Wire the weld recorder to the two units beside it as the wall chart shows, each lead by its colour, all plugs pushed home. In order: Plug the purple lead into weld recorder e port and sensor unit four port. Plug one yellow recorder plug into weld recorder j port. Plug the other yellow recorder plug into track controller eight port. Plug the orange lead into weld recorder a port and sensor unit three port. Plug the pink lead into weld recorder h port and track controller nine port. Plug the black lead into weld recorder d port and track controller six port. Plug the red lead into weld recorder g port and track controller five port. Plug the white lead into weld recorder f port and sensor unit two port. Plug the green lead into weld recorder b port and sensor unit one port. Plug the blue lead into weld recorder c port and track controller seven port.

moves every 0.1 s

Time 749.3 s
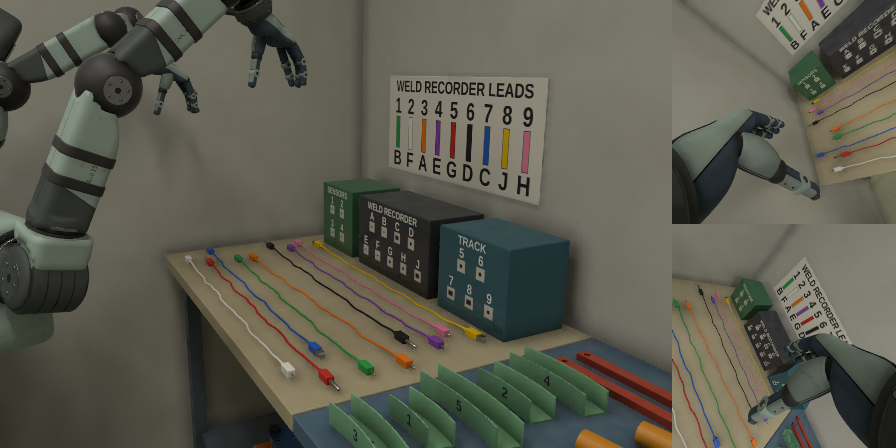C514 R472506531500600501567499574080t513490603i518589604m503590605r489590602e418507475 L411524601500600499433499425081t513510603i518411604m503411605r489410602e342509550

R498499500 L498500500
Lm500501500
Li498500500m500516499r500509501
Li496500500m500537488r500536496
Li496500500m501547468r502554473
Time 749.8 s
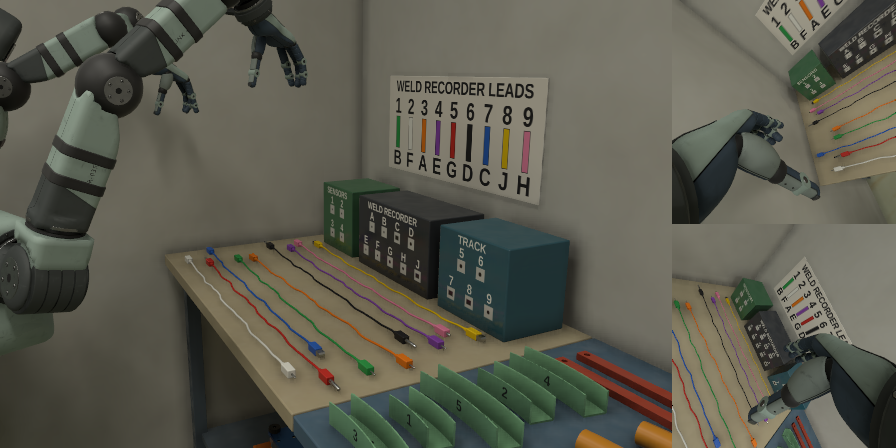C514 R472506531500600501567499574080t513490603i518589604m503590605r489590602e419507475 L411524601500600499433499425073t513510603i515411604m503438599r489434602e342509550

Li497500500m502535463r502544457
Lr502521462
hold
Lm500501494
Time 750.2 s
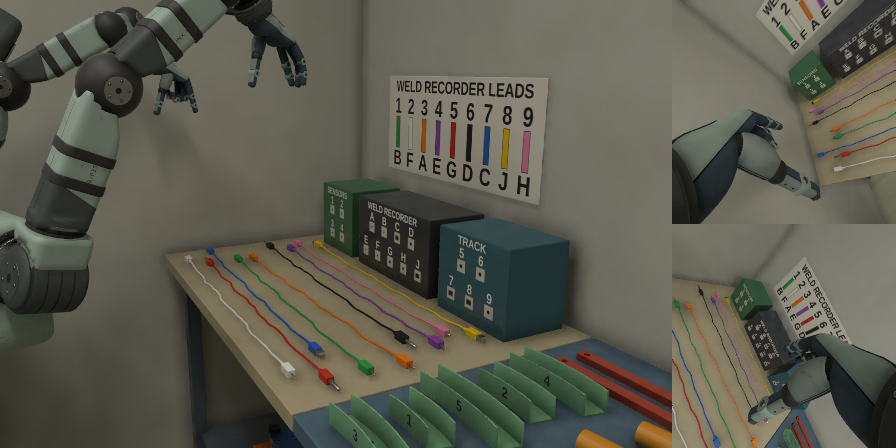C514 R472506531500600501567499574080t513490603i518589604m503590605r489590602e419507475 L411524601500600499433499425061t513511603i513411604m505463567r491467560e342509550

Lm500500496r500499496
Rm500499500 Lm500500497
Ri498500500m500484499r500491501
Ri496500500m500463488r500464495
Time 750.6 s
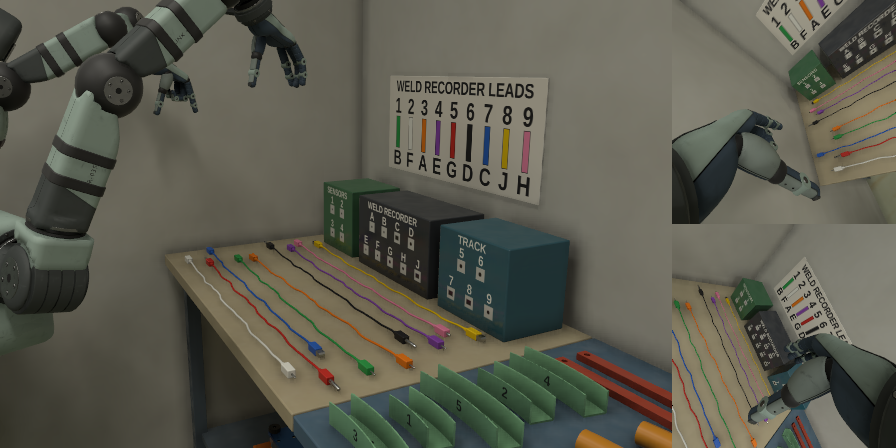C514 R472506531500600501567499574080t513490603i517589604m503580605r489584603e419507475 L411524601500600499433499425061t513511603i513411604m505464563r491466556e342509550

Ri496500500m501453468r502446473
Ri497500500m502465463r502457456
Rr502480461
Rr501497479
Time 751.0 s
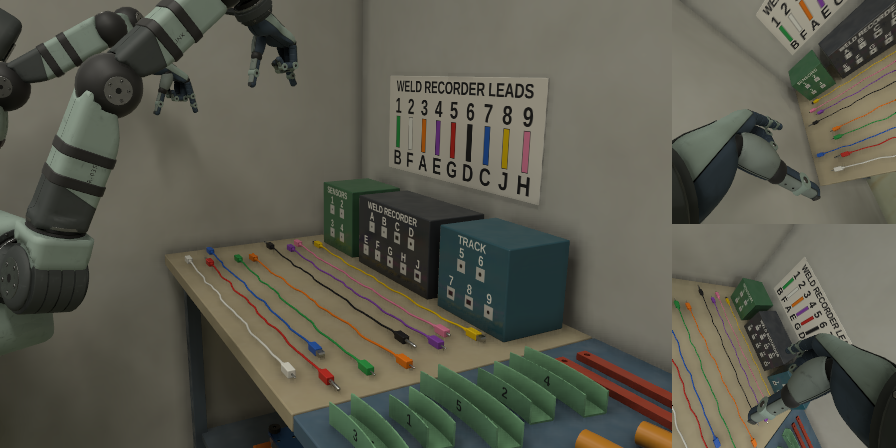C514 R472506531500600501567499574061t513490603i513589604m505537568r491533560e419507475 L411524601500600499433499425061t513511603i513411604m505464563r491466556e342509550

Rm500499494
Rm500500496r500500497
R498498499m500500497 L498497499
R498493499e501494501 L498493499e501495501
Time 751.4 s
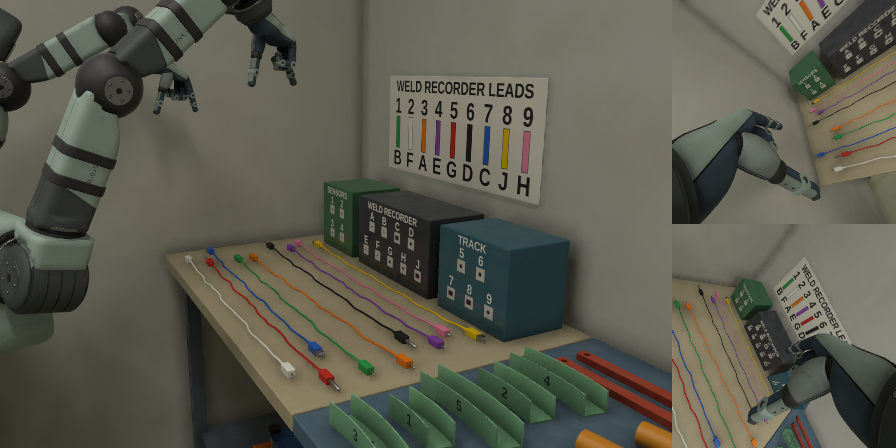C514 R472506531500600501567499574061t513489603i513589604m505537563r492533556e419507475 L411523601500600499434499425061t513511603i513411604m505464563r491466556e343509550

R498487500e500487501 L499488500e500487502
R498481500e501481501 L498482500e501482502
R498476500e503481502 L497476500e503481501
R498474500e505482503 L498473499e505482500
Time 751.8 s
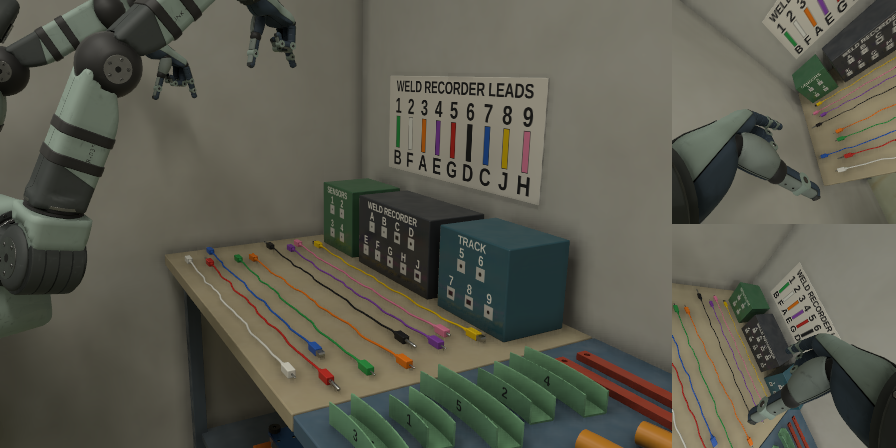C514 R472497531501600501567499574061t513489603i513589604m505537563r492533556e419500475 L411514601500600499434499425061t513511603i513411604m505464563r491466556e343502550

R499476500e505482503 L499475499e505482500
R499478500e503481502 L499478500e503481501
R498479499e501480501 L498480500e501480502
R497479499e501480501 L498480500e501480502
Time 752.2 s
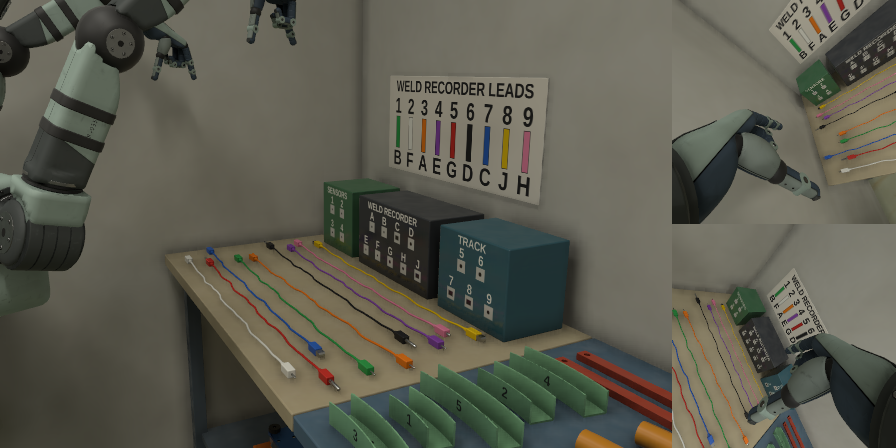C514 R472487531500600500567499574061t513489603i513589604m505537563r492533556e420491476 L411504601500600499433499425061t513511603i513411604m505464563r491466556e344494550

R497478500e501480501 L498479500e501480501
R498479500e501480502 L498479500e502481501
R498479500e501480502 L498479500e502481501
R499480500e501480501 L498480500e501480501
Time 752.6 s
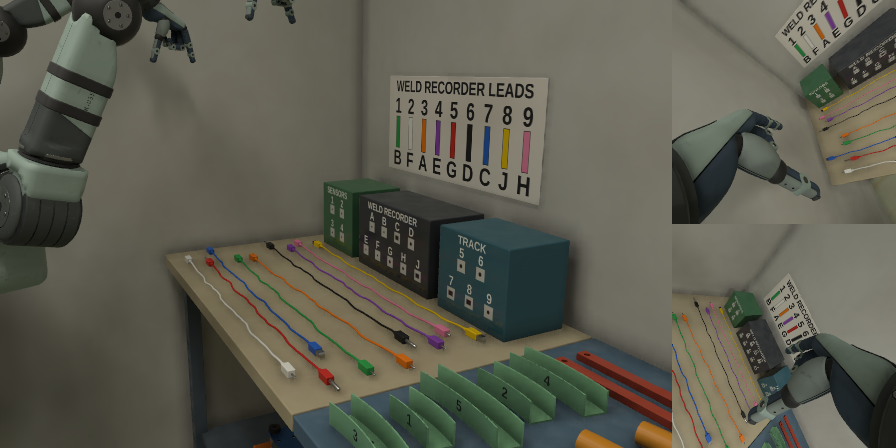C514 R472478531500600501567499574061t513489603i513589604m505537563r492533556e420482476 L411495601500600499434499425061t513511603i513411604m505464563r491466556e344484550

R498479500e501480501 L498480500e501480501
R498479499e501480501 L498480499e501480501
R498479499e501480501 L498480499e501480501
R498480500e501480501 L498480500e501480501
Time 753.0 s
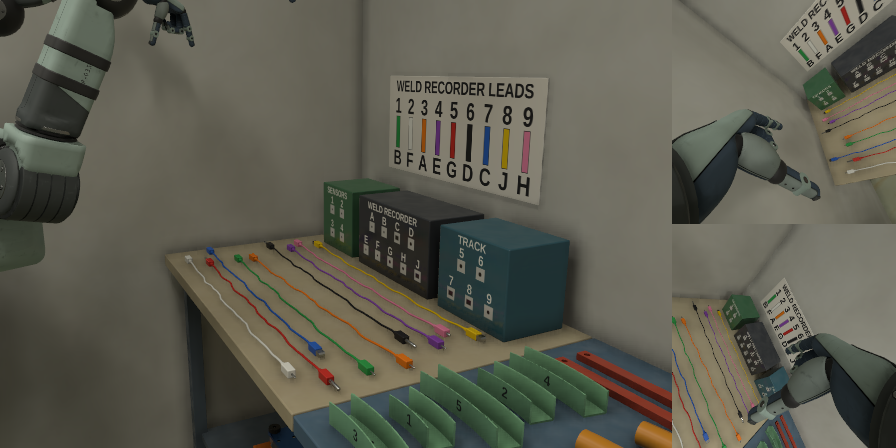C514 R472469531500600501567499574061t513489603i513589604m505537563r492533556e420473476 L411486601500600499433499425061t513511603i513411604m505464563r491466556e344475550

R498482500e499479500 L498482500e499479502
R498487500e496480499 L498487500e497480503
R497493500 L497493500e498489502
hold
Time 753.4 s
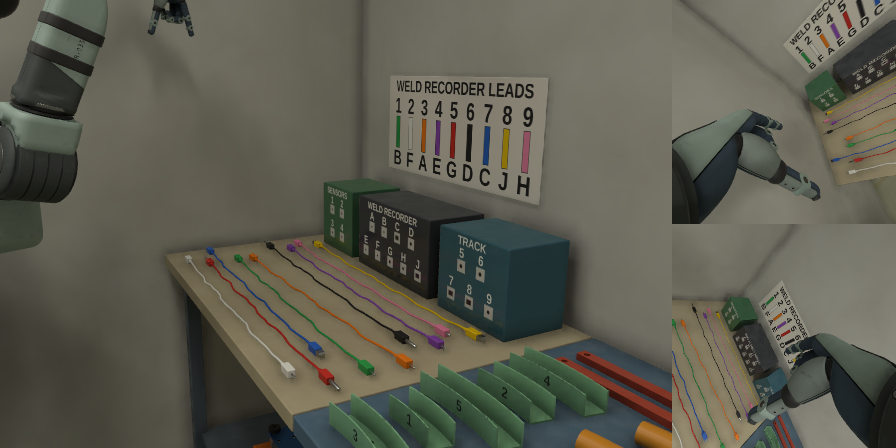C514 R472465531500600500567499574061t513489603i513589604m505537563r492533556e418465475 L411482601500600499433499425061t513511603i513411604m505464563r491466556e342467550

hold
hold
hold
hold
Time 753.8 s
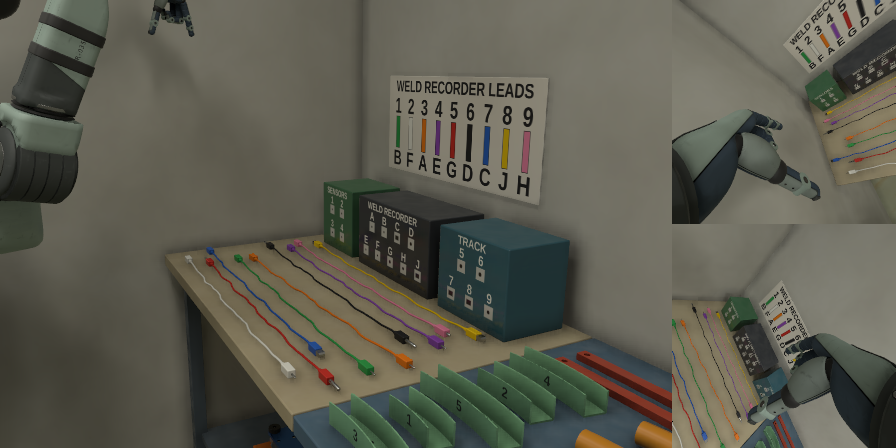C514 R472465531500600500567499574061t513489603i513589604m505537563r492533556e418465475 L411482601500600499434499425061t513511603i513411604m505464563r491466556e342468550

B504499495
B513496483
B523491468
B533487455
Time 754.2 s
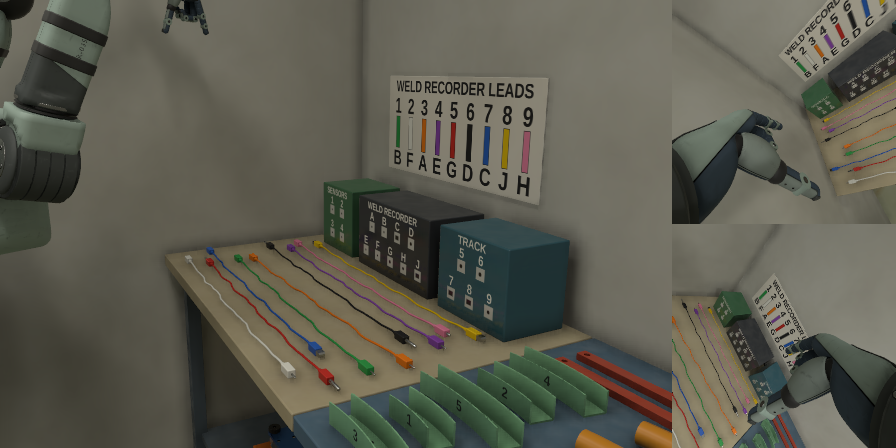C514 R479464526501600500572499570061t513489603i513589604m505537563r492533556e423466474 L423481600500600499429500430061t513511603i513411604m505464563r491466556e351468553

B541484445
R506502499 B545482439
B546481437
B545482439
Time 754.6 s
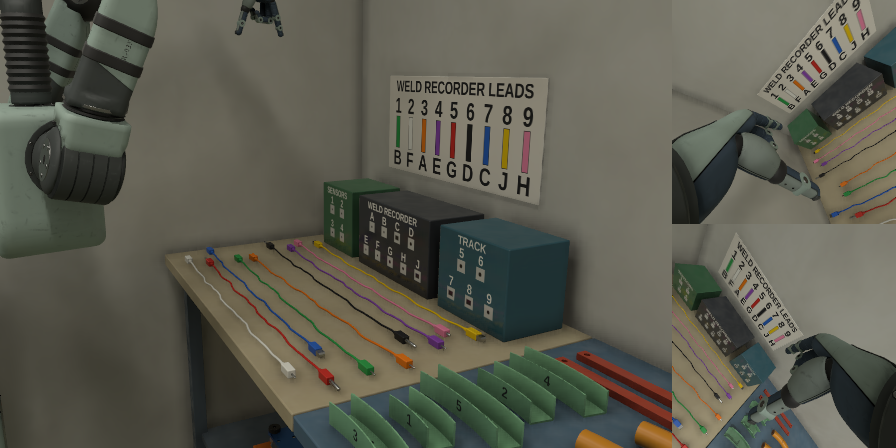C514 R506465509500600500583500555061t513489603i513589604m505537563r492533556e437466468 L464483592499600499417499444061t513511603i513411604m505464563r491466556e380468558

B541484444
B533487454
B524490467
B514494481
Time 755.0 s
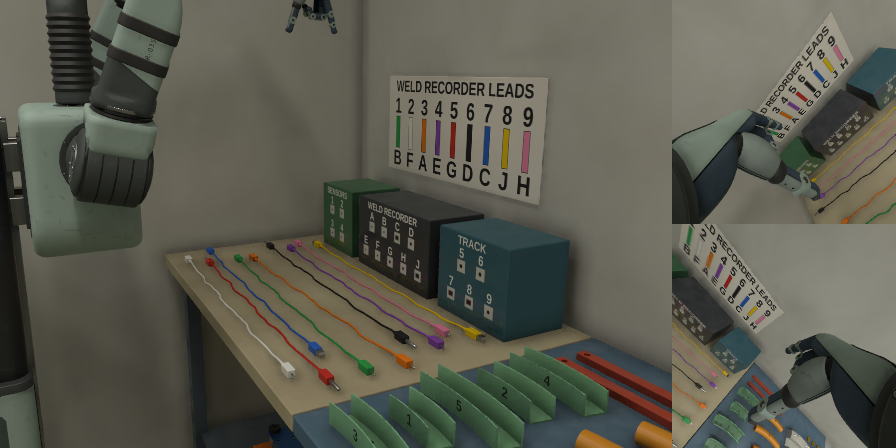C514 R520465493500600501590500544061t513489603i513589604m505537563r492533556e447465461 L489482580499600499411499455061t513511603i513411604m505464563r491466556e403467559

hold
hold
hold
hold
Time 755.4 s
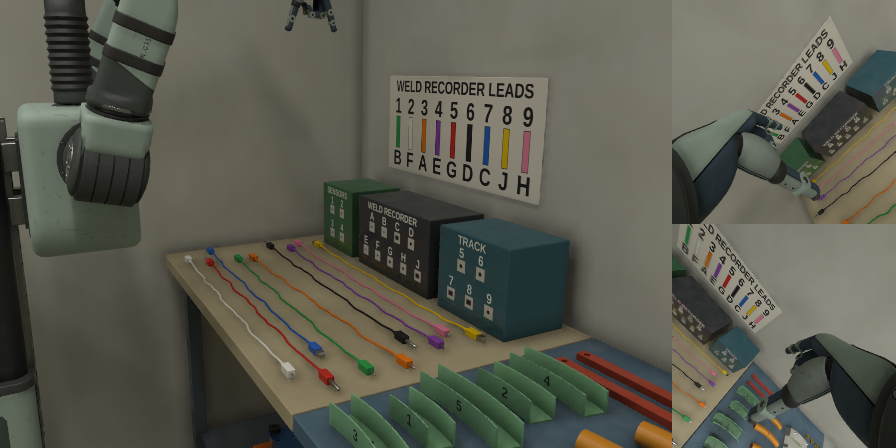C514 R518464493501600500590499544061t513489603i513589604m505537563r492533556e447465461 L487481581500600499410499456061t513511603i513411604m505464563r491466556e405467559

hold
hold
hold
hold
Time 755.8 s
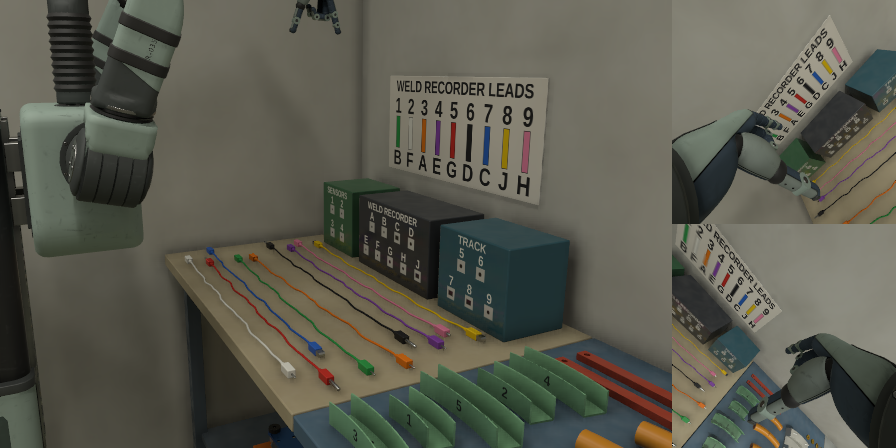C514 R520465492500600500590500544061t513489603i513589604m505537563r492533556e448466461 L489482580499600499410499456061t513511603i513411604m505464563r491466556e406468559

hold
hold
R499501502
R504504506501499501500
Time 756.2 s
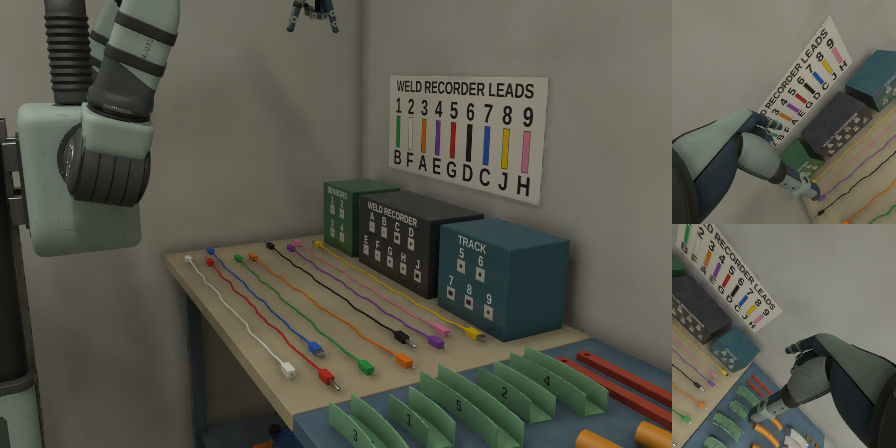C514 R519465493501600500590499544061t513489603i513589604m505537563r492533556e448465461 L488482580499600499410499456061t513511603i513411604m505464563r491466556e406468559

R509510514504499502500
R514518524507498503500e507503507
R519526533508498504500e508503510 L498500500
R525536540510499505500e512506512
